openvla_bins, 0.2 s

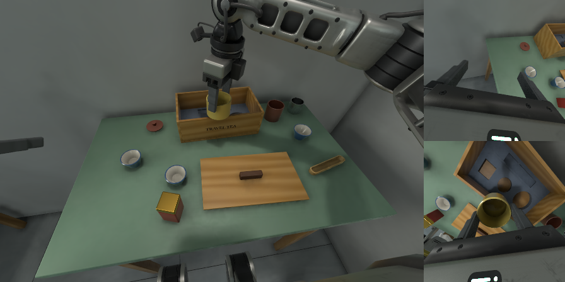R 20 -112 449, -8 63 77, 48 -66 58, 67. L -416 -7 348, 18 -14 97, 97 17 -15, 110. Base. Head -9 49. Camera 417, 0 -66 -75

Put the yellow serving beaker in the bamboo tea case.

155 109 145 129 134 136 138 128 128 128 128 128 128 255 128 128 128 128 128
